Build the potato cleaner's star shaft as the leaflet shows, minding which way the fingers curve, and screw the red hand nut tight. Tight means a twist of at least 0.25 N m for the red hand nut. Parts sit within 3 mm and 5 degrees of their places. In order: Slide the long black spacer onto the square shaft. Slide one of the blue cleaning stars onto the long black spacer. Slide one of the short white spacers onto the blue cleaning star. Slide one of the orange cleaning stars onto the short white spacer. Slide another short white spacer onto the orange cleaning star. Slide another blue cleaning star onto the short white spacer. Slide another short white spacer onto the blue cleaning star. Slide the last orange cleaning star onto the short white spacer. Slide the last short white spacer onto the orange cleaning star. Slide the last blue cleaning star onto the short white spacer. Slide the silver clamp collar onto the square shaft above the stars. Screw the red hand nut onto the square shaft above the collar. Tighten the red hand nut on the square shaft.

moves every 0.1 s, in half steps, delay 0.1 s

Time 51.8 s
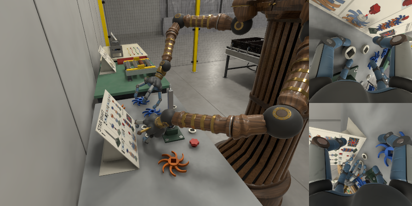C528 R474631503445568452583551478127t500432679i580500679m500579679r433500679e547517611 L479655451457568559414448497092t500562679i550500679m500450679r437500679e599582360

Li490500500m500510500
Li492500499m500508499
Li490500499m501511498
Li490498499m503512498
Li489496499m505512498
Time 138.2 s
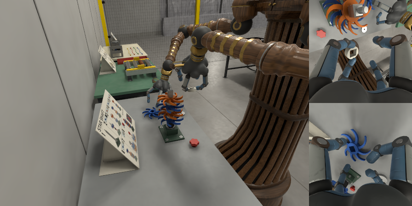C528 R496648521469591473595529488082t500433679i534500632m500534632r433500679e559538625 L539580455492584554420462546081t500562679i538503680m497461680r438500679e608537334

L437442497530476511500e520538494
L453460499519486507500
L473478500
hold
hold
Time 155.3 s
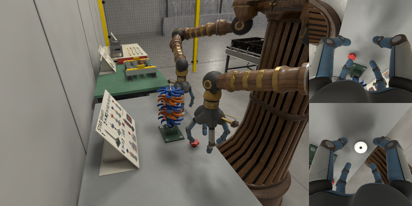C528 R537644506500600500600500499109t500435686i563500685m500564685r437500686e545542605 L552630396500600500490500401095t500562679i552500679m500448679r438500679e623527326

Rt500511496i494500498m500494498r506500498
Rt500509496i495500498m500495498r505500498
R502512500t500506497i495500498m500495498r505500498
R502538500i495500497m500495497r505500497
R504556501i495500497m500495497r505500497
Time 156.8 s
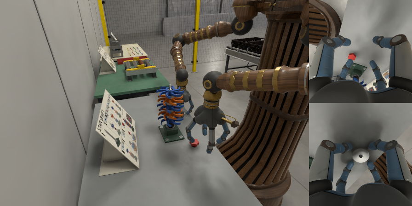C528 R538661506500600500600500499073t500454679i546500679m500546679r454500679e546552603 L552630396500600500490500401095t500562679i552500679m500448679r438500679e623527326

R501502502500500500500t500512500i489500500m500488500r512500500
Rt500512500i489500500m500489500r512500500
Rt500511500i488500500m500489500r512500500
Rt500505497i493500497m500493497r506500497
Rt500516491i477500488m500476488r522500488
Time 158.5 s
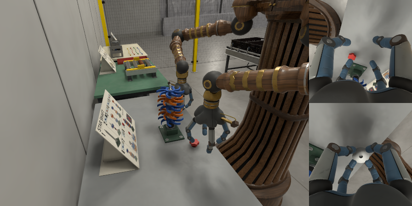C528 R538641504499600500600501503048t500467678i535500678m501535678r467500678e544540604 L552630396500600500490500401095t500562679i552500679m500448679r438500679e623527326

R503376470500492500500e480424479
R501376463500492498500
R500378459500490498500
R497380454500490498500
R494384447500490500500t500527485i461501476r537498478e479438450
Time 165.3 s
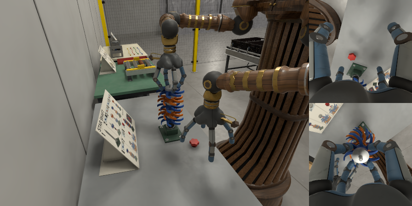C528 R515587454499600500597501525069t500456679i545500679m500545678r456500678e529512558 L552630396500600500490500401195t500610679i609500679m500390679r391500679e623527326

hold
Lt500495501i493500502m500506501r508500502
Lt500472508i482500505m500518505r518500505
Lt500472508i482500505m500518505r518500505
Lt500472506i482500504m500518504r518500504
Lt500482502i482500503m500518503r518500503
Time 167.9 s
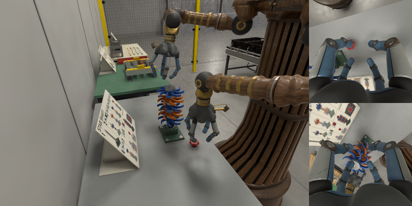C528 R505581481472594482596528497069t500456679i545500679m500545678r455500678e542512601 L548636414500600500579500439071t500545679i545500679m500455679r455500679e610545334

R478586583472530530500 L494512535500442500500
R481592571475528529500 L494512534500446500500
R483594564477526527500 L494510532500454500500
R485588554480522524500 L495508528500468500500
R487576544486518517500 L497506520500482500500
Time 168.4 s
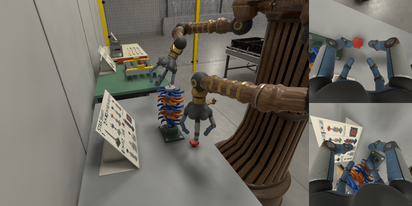C528 R498604501443577472581547464069t500456679i545500679m500545678r455500678e559542624 L546639423501600500599499484071t500545679i545500679m500455679r455500679e606555340

R493558531491512512500 L500502510500492502500
R495538519496506507500 L501500502
R498518508
hold
hold
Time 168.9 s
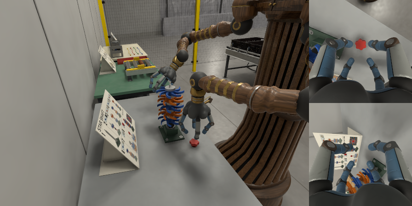C528 R495615507435571472574550455069t500456679i545500679m500545678r455500678e566553627 L546640425500600499600500490071t500545679i545500679m500455679r455500679e605556341

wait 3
R502498499 L502500499
hold
L502498499
hold
hold
L502524499502500500500
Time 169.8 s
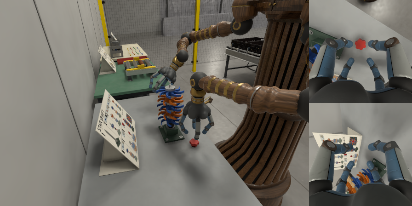C528 R495615507435571472574550455069t500456679i545500679m500545678r455500678e566553627 L546640425500600499600500490071t500545679i545500679m500455679r455500679e605556341

L502550499e505524505
L502560499
L500558498
L502548499
L502536500
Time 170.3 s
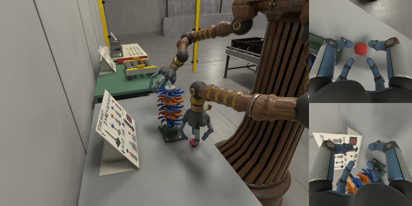C528 R495615507435571472574550455069t500456679i545500679m500545678r455500678e566553627 L546654424500600500600500490071t500545679i545500679m500455679r455500679e607563343

L502518500
hold
hold
hold
Lt500493500i494500500m500506500r507500500
Lt500488500i488500500m500512500r512500500
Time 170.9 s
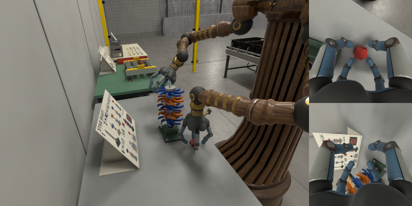C528 R495615507435571472574550455069t500456679i545500679m500545678r455500678e566553627 L546657425500600500600500490070t500545679i544500679m500455679r455500679e607565343

Lt500487500i487500500m500513500r513500500
Lt500487499i487500499m500513499r514500499
Lt500491499i491500499m500510499
Lt500492496i489500494m500512494r512500494
Lt500482489i473500484m500528484r527501484
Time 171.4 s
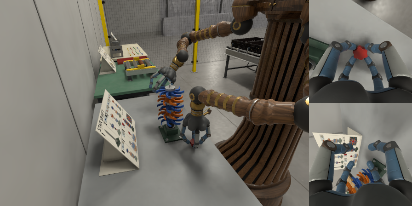C528 R495615507435571472574550455069t500456679i545500679m500545678r455500678e566553627 L546657425500600500600500490044t500531680i532500680m500467681r468499681e607565343

Lt500472482i460500473m500541472r540501472
hold
Lr539501475
Lm498539475
Li461499475
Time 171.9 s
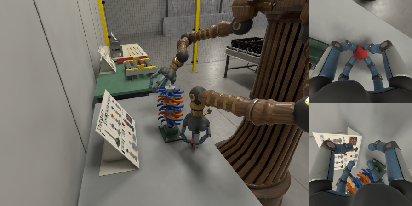C528 R495615507435571472574550455069t500456679i545500679m500545678r455500678e566553627 L546657425500600500600500490041t500530678i531500678m501469678r470499678e607565343

hold
L502486499
L502466499500496500500e495482495
L501438494500482500500e498474489
L503410488500466500500e508474483
R502498499 L503396478500452500500e513470480
L503390472500442500500e513466479
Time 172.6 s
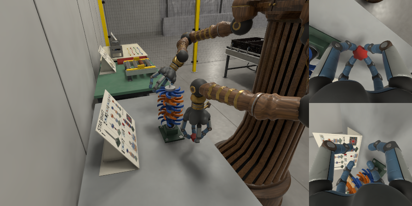C528 R495615507435571472574550455069t500456679i545500679m500545678r455500678e566553627 L546642423500600500600500508041t500530678i531500678m501469678r470499678e609558339

L498392473500438498500e508468483
L495396476500436498500e503470488
L490400481500436498500e493466494
L486402488500436500500e486466499
L480402499500436500500e474464506
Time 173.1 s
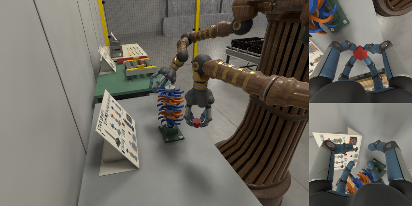C528 R495615507435571472574550455069t500456679i545500679m500545678r455500678e566553627 L544613416499600501578500562041t500530678i531500678m501469678r470499678e610549335

L472402512500436498500e457460518
L465404527499436498500e442454527
L455404543498436500500e429450540
L447408559500440500500i461498475m497539475r538502476e419450555
L441414576500450500500e412444567
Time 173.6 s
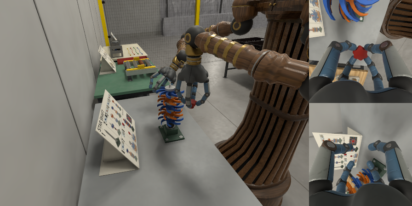C528 R495615507435571472574550455069t500456679i545500679m500545678r455500678e566553627 L534587423500600500528500596041t500530678i531500678m501469678r470499678e594536344

L439428584500468500500e414426574
L443442583500486502500e432394568
L453458567e451402558
L468472548e467452543
L481482526e479484528
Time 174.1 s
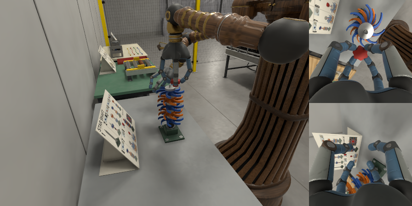C528 R495615507435571472574550455069t500456679i545500679m500545678r455500678e566553627 L519571444500600499508501600041t500530678i531500678m500469678r469500678e578515361

L494496507
hold
L505500497
hold
R502498500
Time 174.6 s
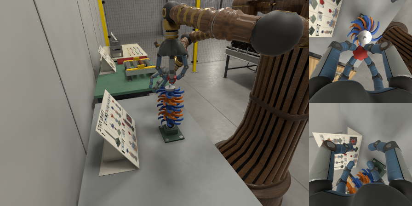C528 R495615507435571472574550455069t500456679i545500679m500545678r455500678e566553627 L517570446500600500508500600041t500530678i531500678m500469678r469500678e577514362

L501498502
L497500520
L495504536
L495512538
L496520532
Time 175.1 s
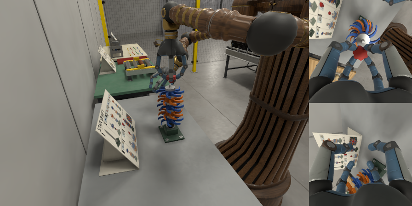C528 R495615507435571472574550455069t500456679i545500679m500545678r455500678e566553627 L516571451500600500508500600041t500530678i531500678m500469678r469500678e573515366

L500522516502500500500
L503518503
L503512497e500504500
L503510497
L502508499
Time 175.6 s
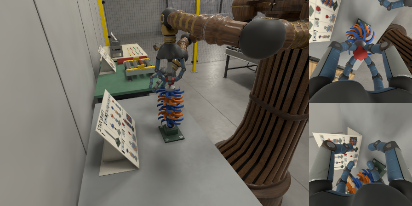C528 R495615507435571472574550455069t500456679i545500679m500545678r455500678e566553627 L515576454500600500508500600041t500530678i531500678m500469678r469500678e572517368

L502508499
L502510499
L502508499
L502504499
hold
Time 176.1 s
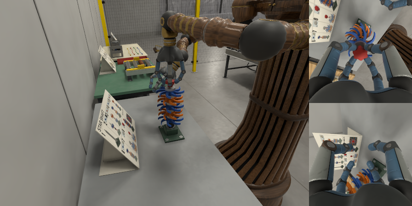C528 R495615507435571472574550455069t500456679i545500679m500545678r455500678e566553627 L515579454499600500508500600041t500530678i530500678m500469678r469500678e572519367

hold
L504502499500520500500
L504502499500542500500
L504502499500566500500e497508503
L504502499500586500500
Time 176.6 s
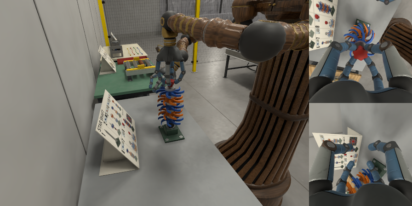C528 R495615507435571472574550455069t500456679i545500679m500545678r455500678e566553627 L515579454500600500537500593041t500530678i530500678m500469678r469500678e572519367

L504502499500594500500e497510503
L502502499500596500500
L502502499500596500500e497504505
L502502499500596500500
L502502499500596500500
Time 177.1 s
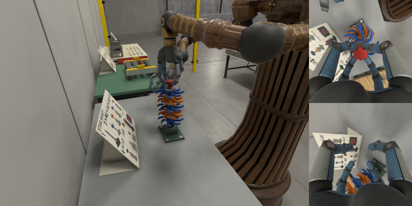C528 R495615507435571472574550455069t500456679i545500679m500545678r455500678e566553627 L515579454500600500596500530041t500530678i530499678m499469678r469500678e572521368

L502502499500596500500e497506503
L502502499500596500500
L502502499500596500500
L502502499500596500500e497508503
L502502499500596500500
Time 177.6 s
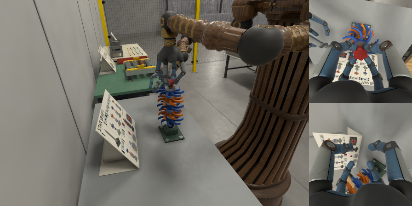C528 R495615507435571472574550455069t500456679i545500679m500545678r455500678e566553627 L515579454500600500582500443041t500530678i530499678m499469678r469500678e572522368

L502502499500596500500e497502505
L502502499500596500500m499539474r538500476
L502502500500594502500
L502502500500594502500e497502505
L502502500500596500500
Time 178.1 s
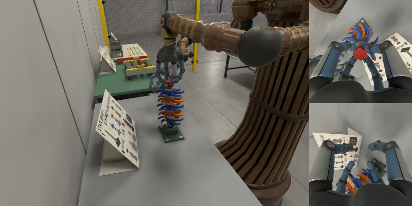C528 R495615507435571472574550455069t500456679i545500679m500545678r455500678e566553627 L515579454500600500506500400041t500530678i530500678m500469678r469500678e572523368

L502502500500596500500e497508503
L502502500500596500500
L502502500500596500500e500504502
L502502500500594502500
L504502501500594502500e500504500
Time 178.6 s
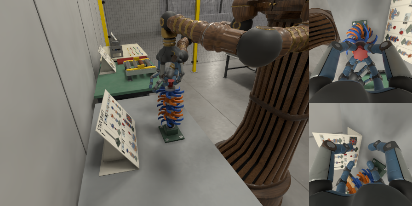C528 R495615507435571472574550455069t500456679i545500679m500545678r455500678e566553627 L515579454500600499425499434041t500530678i530500678m500469678r469500678e572524368

L504502501500596500500
L504502501500596500500e500506500
L504502501500596500500
L504502501500596500500e498506501
L504502501500594500500
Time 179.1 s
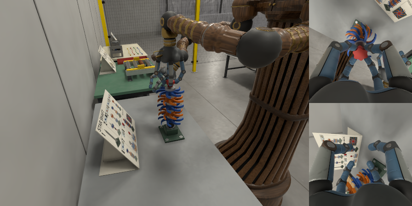C528 R495615507435571472574550455069t500456679i545500679m500545678r455500678e566553627 L515579454500600500402500518041t500530678i530500678m500469678r469500678e572524368

L504502501500594500500i462500476m499539475r538499476e498504501
L504502501500596500500
L504502501500586500500e498504501
L504502499502552500500
hold
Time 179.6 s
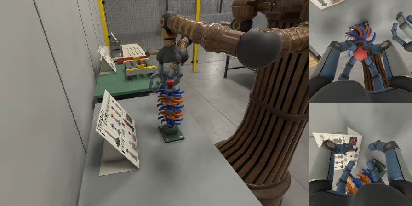C528 R495615507435571472574550455069t500456679i545500679m500545678r455500678e566553627 L515579454500600500441500581041t500530678i530500678m500469678r469499678e572524368

L504502499500502500500
hold
Lt500480489i472499484m499529484r528500485
Lt500494497i491500496m500509496r509500496
Lt500501500i501500500m500499500r499500500
L504502499500498500500t500501500r499500500
L502502499500494500500t500501500i501500500m500499500r499500500
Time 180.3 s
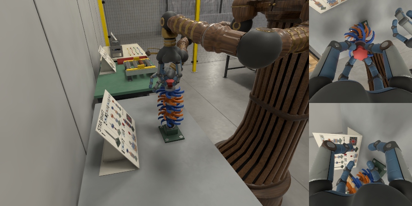C528 R495615507435571472574550455069t500456679i545500679m500545678r455500678e566553627 L515579454500600500442500581046t500532678i533500678m501467678r467499678e572524368

L502502499500486500500t500502500i501500500m500499500r498500500
L504500499500472500500t500506500i505500500m499494500r494500500
L504498499500444500500t500508500i508500500m499492500r492500500e498500501
L502498499502416500500i506500500m500494500r494500500
L502498499502406500500m500498500e498500501
